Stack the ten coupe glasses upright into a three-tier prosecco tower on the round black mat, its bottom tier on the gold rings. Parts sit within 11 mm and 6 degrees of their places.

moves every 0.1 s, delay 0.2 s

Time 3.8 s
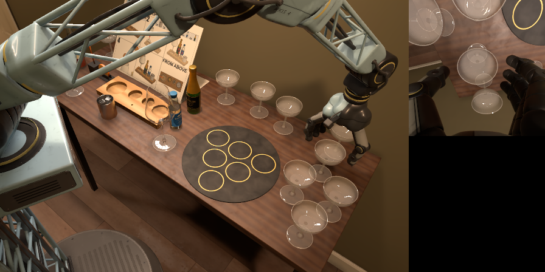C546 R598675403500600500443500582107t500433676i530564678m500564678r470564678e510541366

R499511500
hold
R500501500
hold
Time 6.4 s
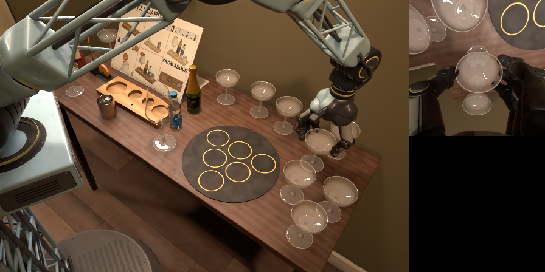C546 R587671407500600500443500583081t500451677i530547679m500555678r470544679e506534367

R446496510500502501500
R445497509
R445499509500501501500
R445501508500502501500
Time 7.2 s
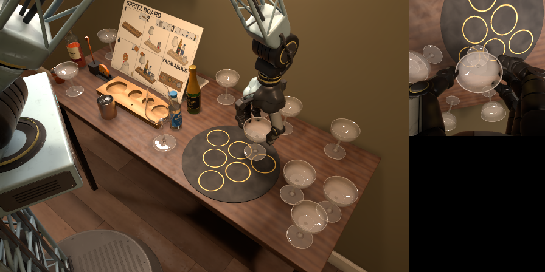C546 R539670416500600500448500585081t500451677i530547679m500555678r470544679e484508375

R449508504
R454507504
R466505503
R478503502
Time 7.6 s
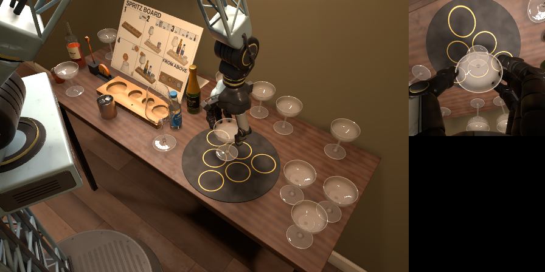C546 R517673418500600500449500586081t500451677i530547679m500555678r470544679e477503381

R490501501
R497500500
hold
hold
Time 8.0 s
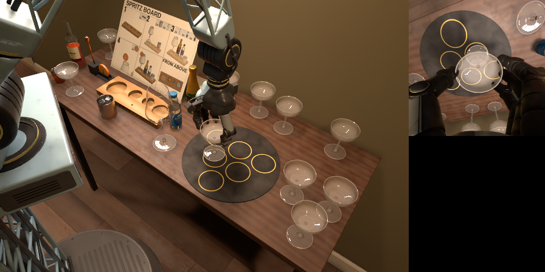C546 R511674419500600500448500586081t500451677i530547679m500555678r470544679e475502383

R502506499
R503511498500500501500
R503512498
R502509499
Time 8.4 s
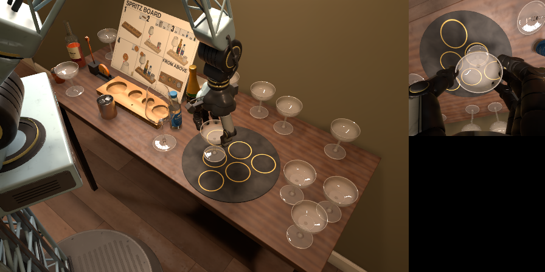C546 R512676419499600500448500586081t500451677i530547679m500555678r470544679e476502383

R500506500
R500504500500500501500
hold
hold
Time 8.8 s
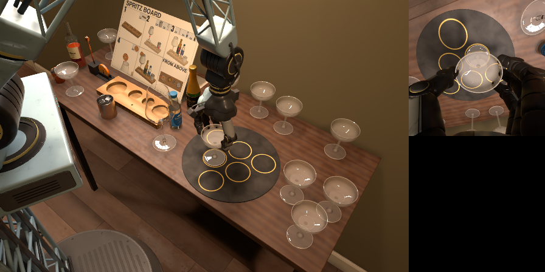C546 R512680418498600500448499586081t500451677i530547679m500555678r470544679e480506384

R500501500
hold
Rt500491500i500506500m500506500r500506500
Rt500492500
Rt500492500i500506500m500506500r500506500
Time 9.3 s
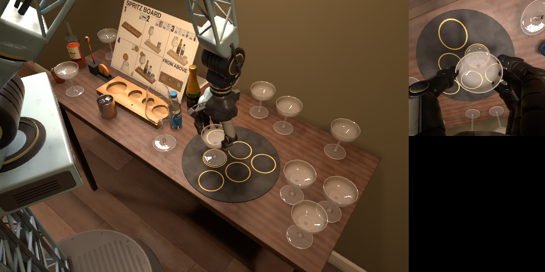C546 R513680418498600500448499586081t500451677i530547679m500555678r470544679e480506384

Rt500492500i500505500m500506500r500506500
Rt500492499i500504499m500505499
R500500500t500492499m500504499r500504499
Rt500492499i500502499m500503500r500503499
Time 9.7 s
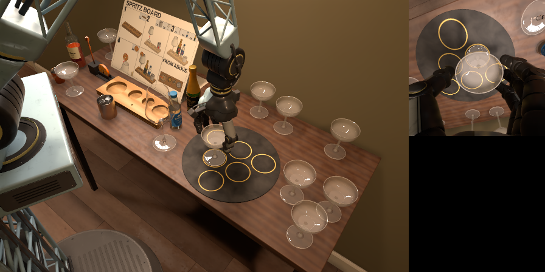C546 R513680418498600500448499586098t500441677i530554679m500563679r470552679e480506384

Rr500503499
Rt500496500
hold
hold
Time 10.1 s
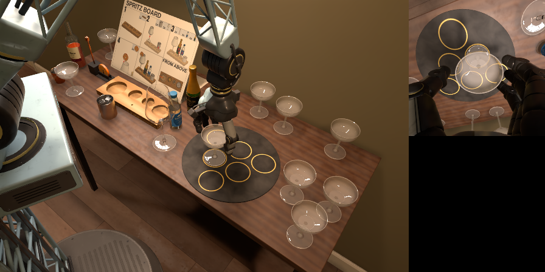C546 R513680418498600500448499586111t500433676i530556678m500567678r470556678e480506384

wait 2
R500494500t500501500
R500487500
R500481502
R501480506
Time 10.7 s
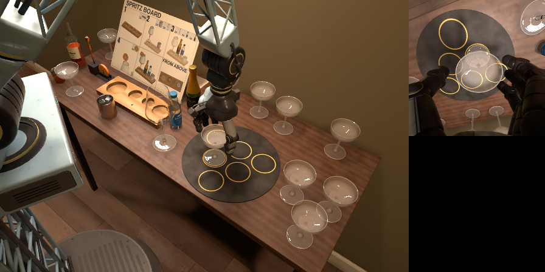C546 R513677418498600500448499586111t500433676i530556678m500567678r470556678e479504383

R504483519
R506488534500500500500
R507492546
R509495551
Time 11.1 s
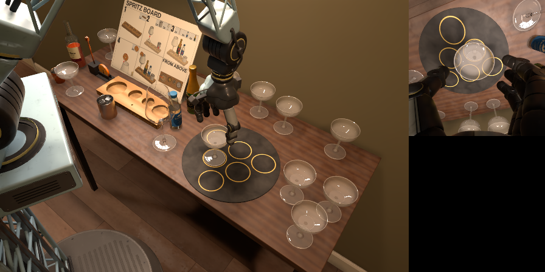C546 R514670426498600500448499586111t500433676i530556678m500567678r470556678e475502384

R510496553500500499500
R510497554
R509497554
R509497554
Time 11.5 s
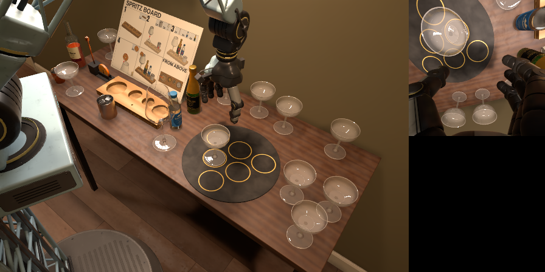C546 R518668448499600500449500586111t500433676i530556678m500567678r470556678e477506395

R508498553
R508500554
R507502554
R506504553
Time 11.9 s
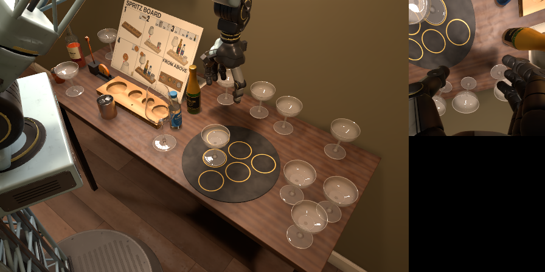C546 R522668467498600500449500586111t500433676i530556678m500567678r470556678e478512403

R504506550
R503507545500500498500
R502506533
R501504521501500499500
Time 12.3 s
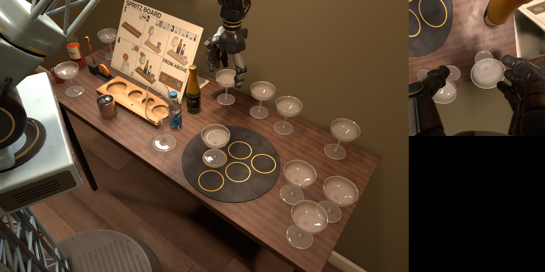C546 R525669489499600499449500586111t500433676i530556678m500567678r470556678e480521416

R501502508
R501500502
hold
hold
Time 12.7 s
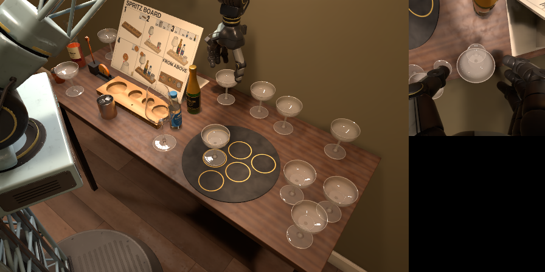C546 R525671497500600500449500586111t500433676i530556678m500567678r470556678e480527422

R502505499
R503511498
R503518499
R502520499
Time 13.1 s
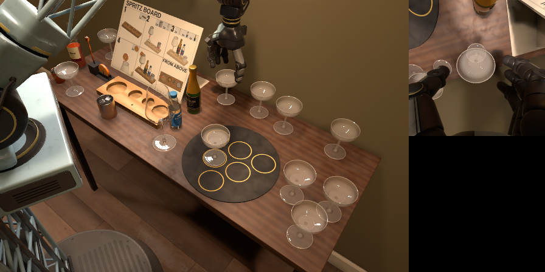C546 R526673497500600500449500586111t500433676i530556678m500567678r470556678e481528423

R501517499
R500511500
hold
hold
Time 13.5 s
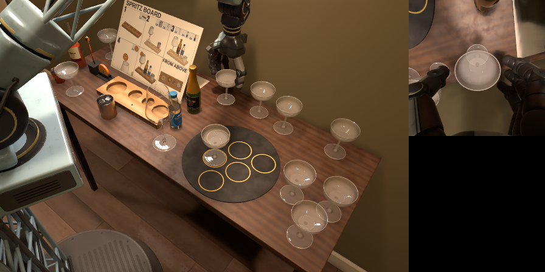C546 R526680496500600500449500586111t500433676i530556678m500567678r470556678e483531424

hold
hold
R500500500t500508501i500494500m500494501r500494500
hold
Rt500508501i500494500m500494501r500494500
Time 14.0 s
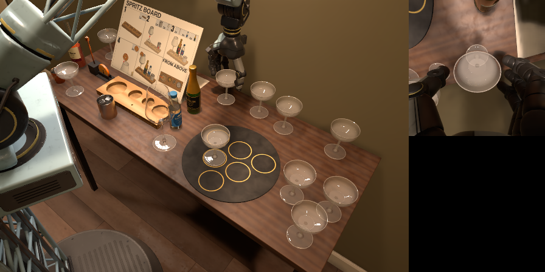C546 R526680497500600500449500586108t500434676i530555678m500566679r470555678e483532425

Rt500508500i500495500m500494500r500495500
Rt500508500i500496500m500494500r500496500
Rt500509500i500496500m500494500r500496500
Rt500509500i500496500m500494500r500496500
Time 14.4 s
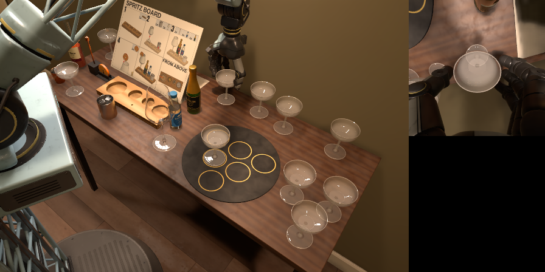C546 R526680497500600500449500586091t500444677i530548678m500558679r470548678e483532425

Rt500509500m500494500
Rt500509500i500497501m500494500r500497501
Rt500509499m500494500r500497501
Ri500496500r500497500
Rr500496500
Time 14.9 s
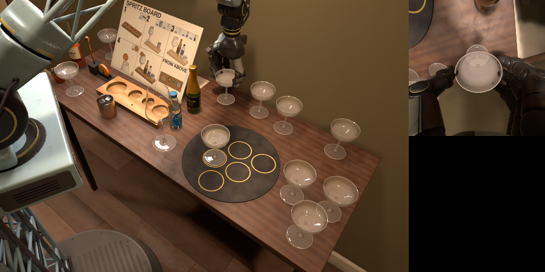C546 R526680497500600500449500586080t500451677i530547679m500554679r470543679e483532425

R500499500m500493500r500495500
R500494500
R500488498
R500482489
R501480476
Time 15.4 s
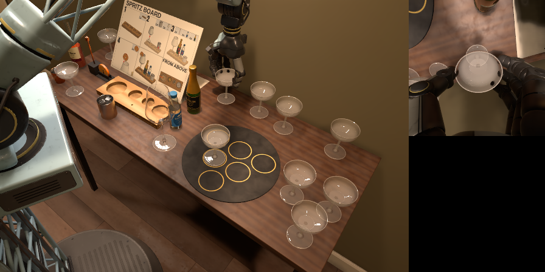C546 R526678496500600500449500586080t500451677i530547679m500554679r470542679e482531424

R502481462500498500500
R501484451500496501500
R497490445500493501500
R492496445500491501500
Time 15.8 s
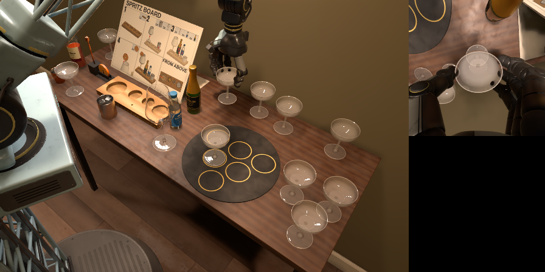C546 R526671482500600500446500584080t500451677i530547679m500554679r470542679e481521413

R487502446500490501500
R484506447500490501500
R483508450500490501500
R484509455500490501500
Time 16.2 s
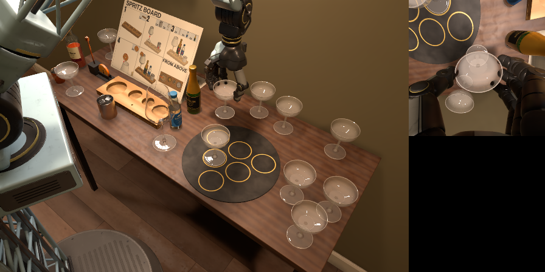C546 R521671460499600501435499576080t500451677i530547679m500554679r470542679e481512399

R488507467500493501500
R492504479500496501500
R497501491
R499500497
